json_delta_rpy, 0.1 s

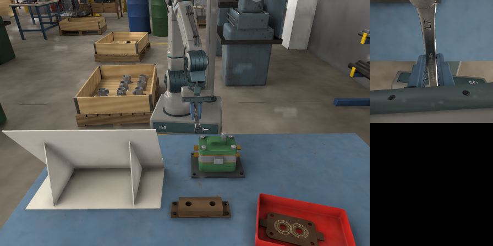R 328 106 134, 0 0 -100, 19 -98 0, 16. Base. Camera 1234 165 635, -86 -10 -51, -11 99 -1

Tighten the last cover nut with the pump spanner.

{"arm": {"position": {"x": 1.8, "y": 6.6, "z": 12.9}, "rotation": {"roll": 0.0, "pitch": 0.0, "yaw": -1.3}, "grip": 0.00}}
